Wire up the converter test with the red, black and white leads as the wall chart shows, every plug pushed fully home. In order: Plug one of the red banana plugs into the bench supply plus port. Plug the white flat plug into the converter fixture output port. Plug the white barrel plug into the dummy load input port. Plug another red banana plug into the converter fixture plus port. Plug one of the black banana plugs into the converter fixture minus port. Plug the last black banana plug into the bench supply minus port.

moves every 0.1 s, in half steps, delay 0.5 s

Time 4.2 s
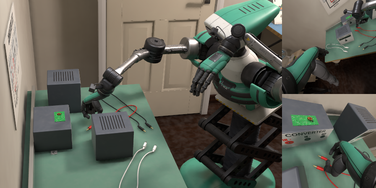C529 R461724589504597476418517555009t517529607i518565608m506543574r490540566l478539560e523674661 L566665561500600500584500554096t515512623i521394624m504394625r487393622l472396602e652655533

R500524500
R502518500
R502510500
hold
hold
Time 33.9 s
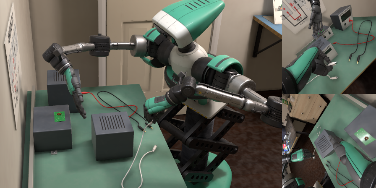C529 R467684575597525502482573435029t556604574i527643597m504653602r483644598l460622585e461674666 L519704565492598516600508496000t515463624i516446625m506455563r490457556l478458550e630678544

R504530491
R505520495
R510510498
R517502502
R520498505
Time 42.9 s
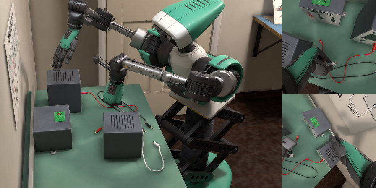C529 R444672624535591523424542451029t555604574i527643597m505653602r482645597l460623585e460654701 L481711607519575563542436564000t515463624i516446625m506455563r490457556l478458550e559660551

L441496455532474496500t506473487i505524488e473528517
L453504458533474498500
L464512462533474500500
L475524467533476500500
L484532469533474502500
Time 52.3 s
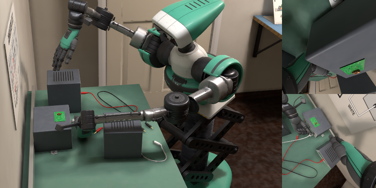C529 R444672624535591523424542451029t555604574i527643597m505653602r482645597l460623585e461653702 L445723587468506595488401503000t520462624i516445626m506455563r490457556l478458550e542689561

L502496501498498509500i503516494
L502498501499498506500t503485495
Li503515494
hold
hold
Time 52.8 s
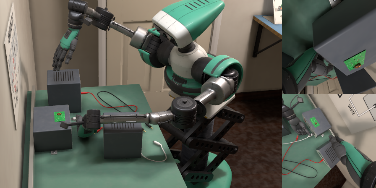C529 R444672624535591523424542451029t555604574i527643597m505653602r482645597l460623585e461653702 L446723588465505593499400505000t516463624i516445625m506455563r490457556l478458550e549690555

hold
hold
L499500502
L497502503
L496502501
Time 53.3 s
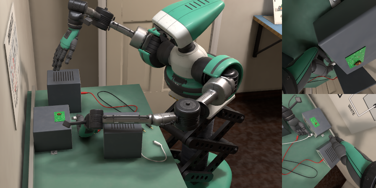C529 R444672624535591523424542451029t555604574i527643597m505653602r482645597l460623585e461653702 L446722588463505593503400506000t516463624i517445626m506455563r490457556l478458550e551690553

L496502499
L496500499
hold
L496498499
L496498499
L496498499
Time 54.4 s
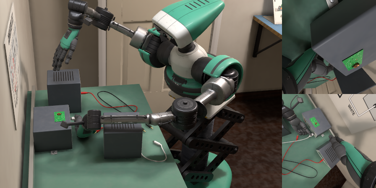C529 R444672624535591523424542451029t555604574i527643597m505653602r482645597l460623585e461653702 L444723588463505593503400506000t516463624i518445626m506455563r490457556l478458550e549690554

hold
L496498499
L493498498
hold
L493498498
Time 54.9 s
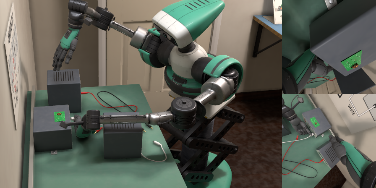C529 R444672624535591523424542451029t555604574i527643597m505653602r482645597l460623585e461653702 L444723588464505593503400506000t516463624i517445626m506455563r490457556l478458550e548690555

L493498498
L491496498
hold
hold
Lt506486495
hold
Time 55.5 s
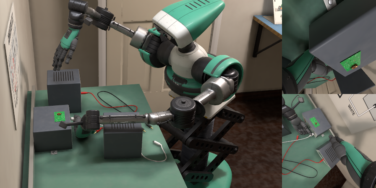C529 R444672624535591523424542451029t555604574i527643597m505653602r482645597l460623585e461653702 L443723587464505593503400506000t515463624i517444626m506455563r490457556l478458550e547690556

Lt506483494i502519492
L493496498496500501500t507476489i504526487l501500501
L491494496494500499500t507474489i505527487
L491496496500498502500t507474488
L489498497509498504500
L487500497511498503500t507475489i506528486
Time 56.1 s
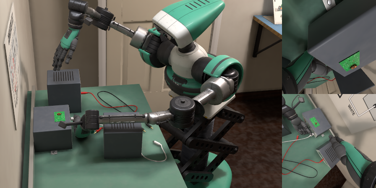C529 R444672624535591523424542451029t555604574i527643597m505653602r482645597l460623585e461653702 L443723587464505593503400506000t515463624i517444626m506455563r490457556l478458550e547690556

L483498498509498502500
L483494498500498500500
L484490496492498500500t505475489
L489490497487498499500
L490490494487498499500
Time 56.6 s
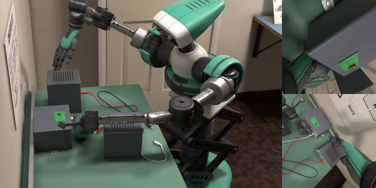C529 R444672624535591523424542451029t555604574i527643597m505653602r482645597l460623585e461653702 L443722587464503593503400504000t514461623i516444626m506455563r490457556l478458551e546691557

L492494494496498501500
L492498494507496504500
L491500496509496504500
L491498498507498502500
L496498499500498502500t507477490i506530485
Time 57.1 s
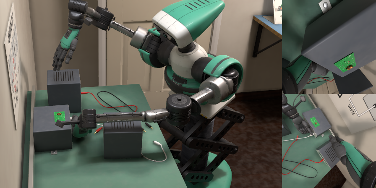C529 R444672624535591523424542451029t555604574i527643597m505653602r482645597l460623585e461653702 L441722587465507593502400509000t512461623i516443626m506455563r490457556l478458551e544690559

L502500500e511492487
L502500500
L500498500
hold
hold
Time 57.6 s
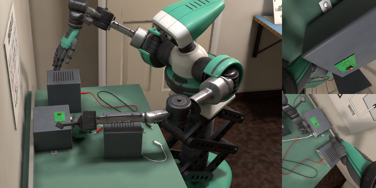C529 R444672624535591523424542451029t555604574i527643597m505653602r482645597l460623585e461653702 L441722587464504593502400505000t511461623i516443626m506455563r490457556l478458551e544690560

hold
L494496499502500501500
L491496498
L489494499496500501500
L487492497492498500500
L489494497500498502500
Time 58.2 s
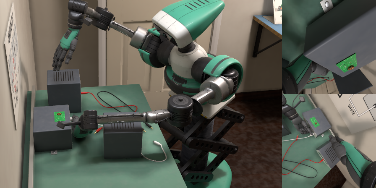C529 R444672624535591523424542451029t555604574i527643597m505653602r482645597l460623585e460653702 L441723587463505593503400506000t513461623i516444626m506455563r490457556l478458551e545689558

L492498494509498504500
L497498497505498503500
L502498501498498500500
L502498501496498501500
hold
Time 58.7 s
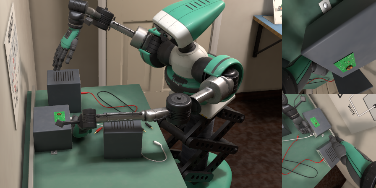C529 R444672624535591523424542451029t555604574i527643597m505653602r482645597l460623585e461653702 L441722587464507593502400508000t511461623i516443626m506455563r490457556l478458551e544689560

hold
Lt504481492i504522490
Lt501493498i501508497
L500500500t500501500i500499500
Lt500501500
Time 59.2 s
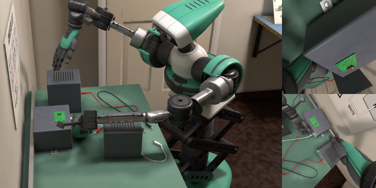C529 R444672624535591523424542451029t555604574i527643597m505653602r482645597l460623585e461653702 L441722587464505593503400506000t513461623i516444626m506455563r490457556l478458551e545690558

Lt500502500i500499500
Lt501502500i500498500
Lt501505500i499494499m500500502r500501501l500501501
Lt502508500i499493499r500500503l500500503
Lt502506500m500501507r500501504l500502505
Lt501503501i499498500m500501504r500503504l500501503
Lm500501507r500502505l501502505
L502498501i500501500m500500505r500501505
Lm500500505r500500504l501501503
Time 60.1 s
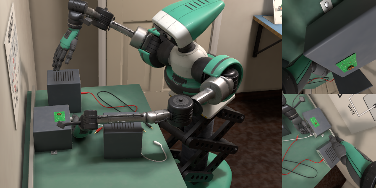C529 R444672624535591523424542451029t555604574i527643597m505653602r482645597l460623585e461653702 L441723587463505593503400506003t513466624i516440626m506455563r490457556l478458551e545690558

Ll500500502
Lt501500500r500500501
L505498488m500500501r500500501
L511498477
L519498470
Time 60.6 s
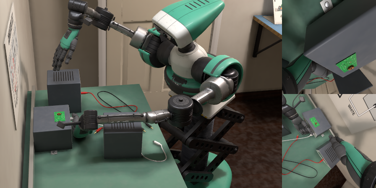C529 R444672624535591523424542451029t555604574i527643597m505653602r482645597l460623585e461653702 L442723587463505593503400506010t514471625i515435625m507457571r490460563l479461558e546690558

L524494473
L519478485496500499500
L512456499489500497500
L513434509483502496500e513446486
L517422512478502495500e516434488
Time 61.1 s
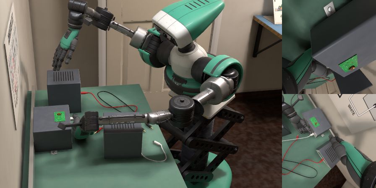C529 R444672624535591523424542451029t555604574i527643597m505653602r482645597l460623585e461653702 L443722584463505593503400506010t515471625i515435625m507457574r490460566l478461560e547690557

L525414518474500494500e518428489
L532410523469500493500e523424494
L538414528467500492500e521424501
L540418529467500492500e518424508
L538426530467502492500
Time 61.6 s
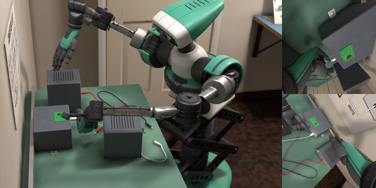C529 R443672624535591523424542451029t555604574i527643597m505653602r482645597l460623585e461653702 L448712582464515592501401516010t515471625i515435625m507457574r490460566l478461560e551683552

L538434528467502492500
L531454523471500493500
L521472518478500495500
L511486512484502496500
L506494507489502497500
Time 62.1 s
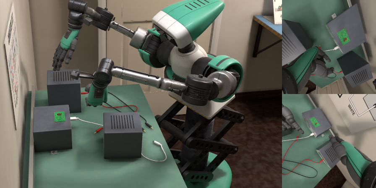C529 R444672624535591523424542451029t555604574i527643597m505653602r482645597l460623585e460653701 L457691588465543583495410544010t515471625i515435625m507457574r490460566l478461560e557663551

L503498503493500498500
hold
hold
hold
R502496500 L502496500
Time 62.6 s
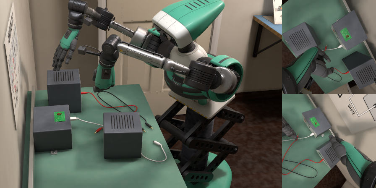C529 R444672624535591523424542451029t555604574i527643597m505653602r482645597l460623585e461653702 L463683592468562572491422562010t515471625i515435625m507457574r490460566l478461560e559652555

R502484501e499498496 L502484501e500502498
R503470503e499490496 L502470501499500502500e498500500
R505460503498500500500e506474499 L503460503e497488505
R505454503e507468496 L505454503e494486510
R502446501e508462492 L502448501e493480512
R500448500500500502500e511454495 L500448500e498470515
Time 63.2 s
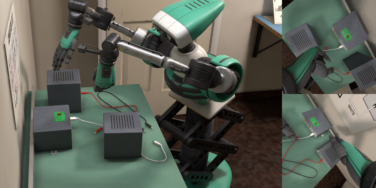C529 R444672624535591523424542451029t555604574i527643597m505653602r482645597l460623585e461653701 L463682592468563571490424564010t515471625i515435625m507457574r490460566l478461560e559651556

R500456500e512452499 L500454500e500466516
R500454502e512452499 L500454500e500466516
R500456500e512452499 L500456500e500464516
R500458500e512454499 L500458500e502464516
R500458500e512456499 L500458500e500466516
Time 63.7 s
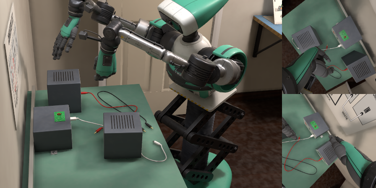C529 R444658625535591522424541450029t555604574i527643597m505653602r482645597l460623585e462646700 L464669592468563570491424564010t515471625i515435625m507457574r490460566l478461560e558647558

R500462500e512460499 L500462500498500500500e500470516
R500464500e510460500 L500464500e499470515
R500464500e510460498 L500464498e500468516
R500460500e512456497 L500460498e500464518
R500458500e512454497 L500458500e498464519
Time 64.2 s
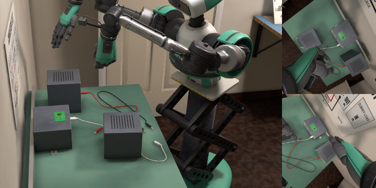C529 R444646625535591522423541451029t555604574i527643597m505653602r482645597l460623585e466633699 L464657592468563571491424564010t515471625i515435625m507457574r490460566l478461560e557637563

R500458500e511456495 L500458500e498466519
R500458498e511456495 L498458500e497466519
R498462499500500498500e511458495 L498462499e497468519
R500466498e509462496 L500466498502500500500e496472517
R500466498e510460498 L500466500e496472517
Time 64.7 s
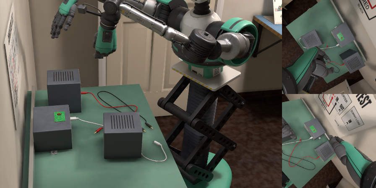C529 R444637625535591522423541451029t555604574i527643597m505653602r482645597l460623585e469622699 L464647592468564570491424565010t515471625i515435625m507457574r490460566l478461560e557629567

R500474500e508464500 L500474498e496476517
R498486500e504480499 L500486498e491494515
R498494500500500500500 Le494506508
hold
R500498498
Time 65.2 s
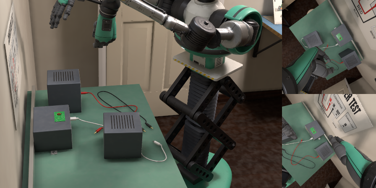C529 R444625624535591522424542450029t555604574i527643597m505653602r482645597l460623585e472610697 L463636592468563571491424564010t515471625i515435625m507457574r490460566l478461560e556620573

hold
hold
L500496502
Lt499504501i499494502
Lt499516502i499481502
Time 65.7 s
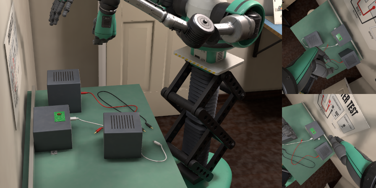C529 R443623624536591523424542451029t555604574i527643597m505653602r482645597l460623585e473605697 L463634592468563571491423564010t515471625i515435625m507457574r490460566l478461560e555618575

Lt500531501i500470501
Lt500535498i500467497
Lt501526496i501477496
hold
hold
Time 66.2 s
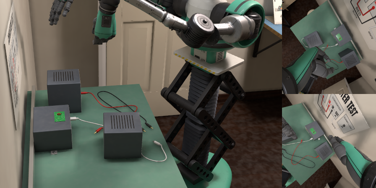C529 R444623624536591523424542451029t555604574i527643597m505653602r482645597l460623585e473605697 L463633592468563571491424564014t515473625i515432627m507457574r490460566l478461560e555618575

hold
Lt500501500
hold
R503500503 L504500499t500492502i500503501
R508514515500502500500 L516510498496504499500t500488502i500508502e516504482
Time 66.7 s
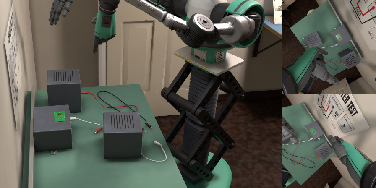C529 R444623624536591523424542451029t555604574i527643597m505653602r482645597l460623585e473605697 L463633592468563571491424564069t515510624i515395624m507457574r490460566l478461560e555618576

R513530528500506500500e493508545 L532524494492508500500t500489501i500511501e532514463
R519546543500508500500e492514566 L549540490488510503500t500491499i500512500e547530447
R524554554500510500500 L561548489484512504500t500491494i500511494e558536442
R529566559500512500500 L571554489482516502500t500489488i500512486
R530572565502512500500 L575560488482518502500t501488483i501512483
R528570565502512500500 L575560486482518502500t501490487i501510488
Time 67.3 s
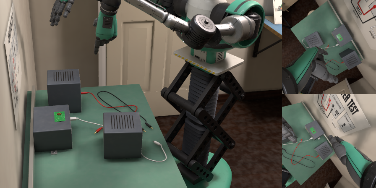C529 R445625626536591522423542451029t555604574i527643597m505653602r482645597l460623585e472606699 L465635591470565570492425566060t515503625i515400625m507457574r490460566l478461560e557618574

R529572567502512500500 L575560486482518502500t501489492i502510495
R531572567500512500500 L575560486482518502500t500490497i501510499
R531570568500514498500 L575562488482518502500t501488499i501511500
R532562572500518498500 L575562486480518503500t500498499i500502499r500500499l500500499
R533554574502520500500 L572564484480518503500t500504500i500501500r500500501l501500500
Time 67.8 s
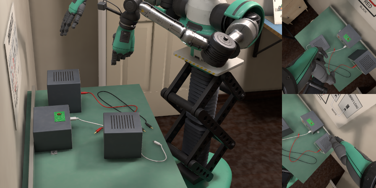C529 R452642641537591519419542460029t555604574i527643597m505653602r482645597l460623585e471614720 L483650588475573563504436576032t517487611i516421610m507457574r490460566l478461560e573628559

R532534570502522500500 L567568481480518503500t500501500i500502500r500500501
R527516559500522500500 L561572479478520503500r500500501
R521504544500518500500 L553574474476522504500t500496500
R514500530502512500500 L546578470476522504500t500496500
R506498515 L539580468474522504500t500496499i501504498m500500499r500500499l500500499
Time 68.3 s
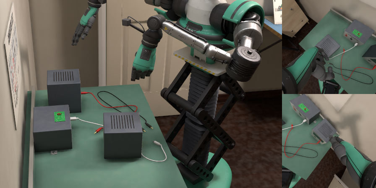C529 R460661660540591513414542472029t555604574i527643597m505653602r482645597l460623585e477623741 L503667583482583553520451585014t517474606i517433607m507457574r490460566l478461559e593637551

L537582466474522504500t501491497i502509496m500500497r500500497l500500497
L535584465475522506500t500499500i500500501m499500500r500500499l500501500
L533584465475522506500i499496502r500500501l500500501
L531586468475522506500t500503502m500500502
L530584470477520506500
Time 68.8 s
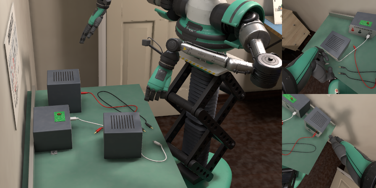C529 R466665672541591507410542486029t555604574i527643597m505653602r482645597l460623585e486625755 L518688575487592537538471588011t517473606i518435608m507457574r490460567l479461560e614642550

L523576476483514504500
L515564484488508503500
L506548492494504501500e499508502
R500500500 L501534498
L500516498
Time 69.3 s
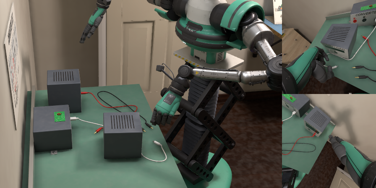C529 R466664672541591507410542486029t555604574i527643597m505653602r482645597l460623585e486625755 L527711565488598517557493582009t517470606i518435608m506457574r490460566l479461560e628645552

hold
hold
L498506500
L496516501
L495524503500502502500
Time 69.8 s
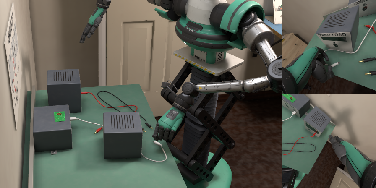C529 R466665672541591507410542486029t555604574i527643597m505653602r482645597l460623585e486625755 L529725562487599511562500578009t517470606i518435608m506457574r490460566l479461560e630648554

L493526504
L496526501
L499524502
L500520500
L500512500
L502506500
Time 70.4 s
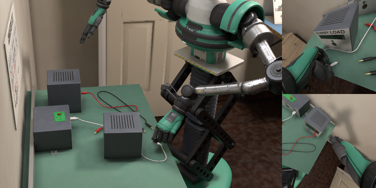C529 R466665672541591507410542486029t555604574i527643597m505653602r482645597l460623585e486625755 L528728563487598511563500578009t517470606i518435608m506457574r490460566l479461560e629650554

hold
L500500500
hold
Lt500497500i500503500
Lt500495500i501505500
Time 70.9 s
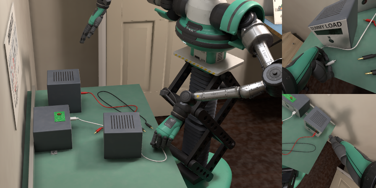C529 R466665672541591507410542486029t555604574i527643597m505653602r482645597l460623585e486625755 L528734563486598511563500578009t517470606i518435608m506457574r490460566l479461560e627653555

Li501505500
Li501505500
Li500505500
Lt500499500i500505500
Lt500498500i500505500
Lt500502499i500501499
Lt501493496i502508495m500500499r500500498l500500499
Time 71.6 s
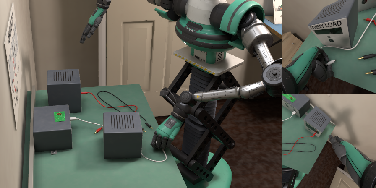C529 R466665672541591507410542486029t555604574i527643597m505653602r482645597l460623585e486625755 L528734563486598511563500578003t518467606i518439608m506457574r490460566l479461560e627653555

Lt502485491i503514490m500500497r500500497l500500497
Lt503479487i504519486l501500497
L500492500m500500497r500500497
L500484500t502479486i504520485m500500497r500500497l501499498
L500476500m500500497l500500498
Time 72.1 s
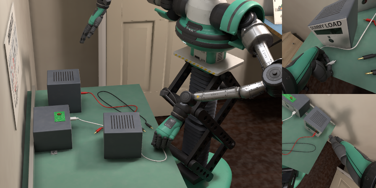C529 R466665672541591507410542486029t555604574i527643597m505653602r482645597l460623585e486625755 L528734563486598511563500578000t517465607i518444609m507457574r490460566l479461560e627653555

L500472500m500500497r500500497l500500498
L500464500m500500497r500500497l500500498
L500458500
L500462500m500500497r500499497l500499498
L500474500
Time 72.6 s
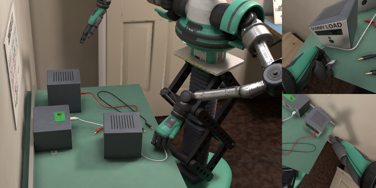C529 R466665672541591507410542486029t555604574i527643597m505653602r482645597l460623585e486625755 L528733563486598511563500578000t518464606i519444608m507457570r490460562l479461556e628652555

L500486500
Lm500499498r499499499l500499498
hold
hold
L500494500500494500500t501483490i504517488m500499499r500498499
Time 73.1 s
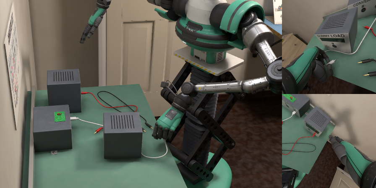C529 R466665672541591507410542486029t555604574i527643597m505653602r482645597l460623585e486625755 L528724563486598511563500578000t518464606i519445608m507457566r490460559l479460553e630649554

L498486500500484500500t501486492i504515490
L496482499500476500500t500488493i503514491e483502496
L496484499500472500500t500489494i503512492e476504496
L495486497500468498500t500490494i502511493
L493490496500464498500t500491495
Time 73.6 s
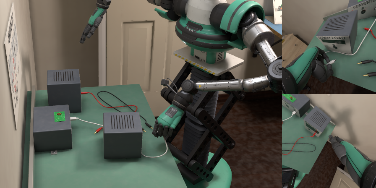C529 R466665672541591507410542486029t555604574i527643597m505653602r482645597l460623585e486625755 L528722563486598511563500578000t518464606i519445608m507456563r490459557l478459551e630648554

L490494494500462500500
L491496496500462500500i498510494
L491498496500464498500t502491495i497508495
L491502496500464498500i496508495
L490508494500464500500
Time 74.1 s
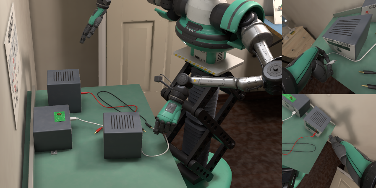C529 R466665672541591507410542486029t555604574i527643597m505653602r482645597l460623585e486625755 L527718562484598507541500591000t518464606i521445609m507455562r490457556l478459551e626650553

L490514494500464500500
L493522498500468498500t502492496
L496526499500474498500i502508495e467516510
L496524499498482500500
L498518499498488500500t501492496
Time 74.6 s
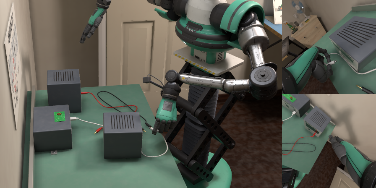C529 R466665672541591507410542486029t555604574i527643597m505653602r482645597l460623585e486625755 L524717561483598502507500600000t517465606i520445608m507455562r490457556l478459551e615656554

L502512500
L500502500500498500500
L500500500
hold
L498500500
